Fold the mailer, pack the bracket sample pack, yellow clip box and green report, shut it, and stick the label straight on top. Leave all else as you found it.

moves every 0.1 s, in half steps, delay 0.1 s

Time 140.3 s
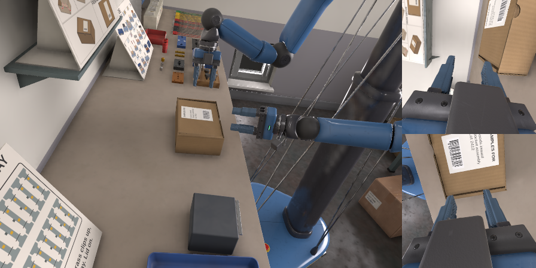C537 R519621485501597474400499492050e592591515 L542621435403513520513599497050e664580390

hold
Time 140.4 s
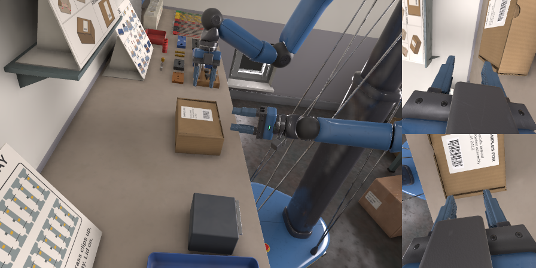C537 R519621485501597474400499492050e592591515 L542621435403513520513599497050e664580390

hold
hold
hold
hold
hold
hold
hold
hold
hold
R500498500
done
